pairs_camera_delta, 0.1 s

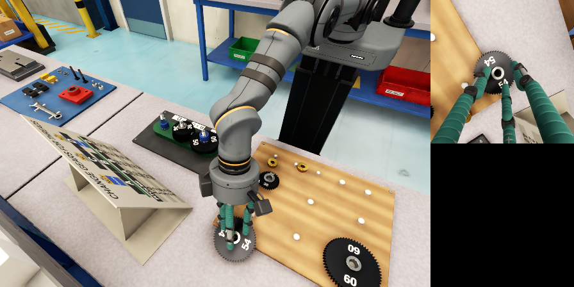R 44 215 534, 3 87 50, -28 49 -83, 48. Base. Camera 1436, -5 -66 -75

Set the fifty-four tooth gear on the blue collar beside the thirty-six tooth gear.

position x=+1 y=+17 z=+11 rotation rx=-0.6 ry=+0.0 rz=+0.0
